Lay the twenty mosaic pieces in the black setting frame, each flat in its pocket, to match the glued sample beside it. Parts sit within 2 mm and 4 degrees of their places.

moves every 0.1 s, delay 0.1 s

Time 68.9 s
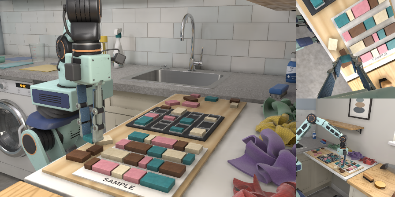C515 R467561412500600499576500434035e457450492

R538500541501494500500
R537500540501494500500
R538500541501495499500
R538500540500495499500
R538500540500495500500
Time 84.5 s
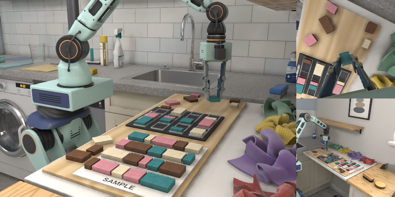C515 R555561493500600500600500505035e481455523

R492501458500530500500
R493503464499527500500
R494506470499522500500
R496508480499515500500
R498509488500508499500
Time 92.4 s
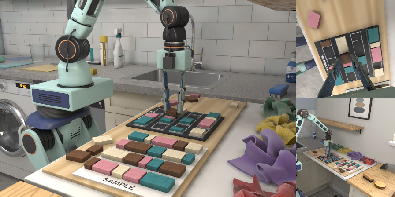C515 R517565472500600500588500453035e464444521

hold
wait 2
R500504500
R501508500
R501509500501501500500
R500508500
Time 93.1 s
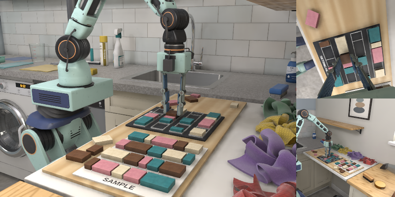C515 R517568472500600500588501453035e466445520

R500505500500500500500
hold
hold
R500501501500500500512
hold
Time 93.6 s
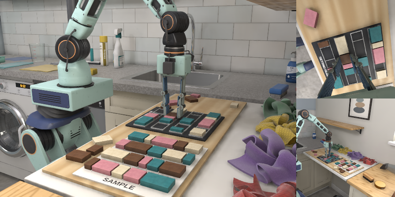C515 R517569472500600500588500452038e466445520

hold
hold
hold
hold
R500491500
R500483502500501500500
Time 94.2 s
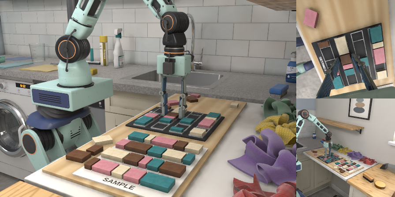C515 R517568473500600500588501452047e466445520

R501483513500505500500
R502489528500511500500
R504494543500518500500
R504498554500523500500
R504500558500524500500
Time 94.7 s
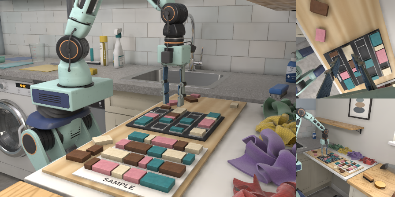C515 R519562490500600500573500432047e459440529

R504501558501524500500
R504503551501521500500
R504507542501518500500
R502509529501512500500
R501509516501507500500
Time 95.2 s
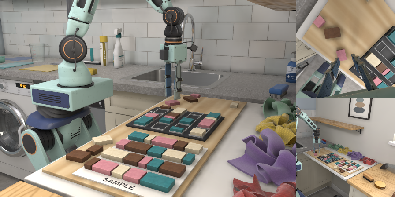C515 R520565515500600499545499411047e456439537

R501506507
hold
hold
R500500500500500500500
R500500500
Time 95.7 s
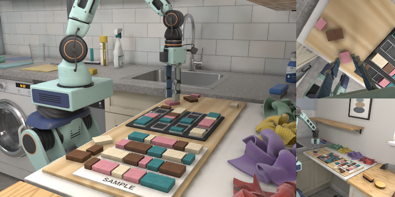C515 R521566517500600500542500409047e457440538

hold
hold
R499505500
R499510500
R500510500
R500508500
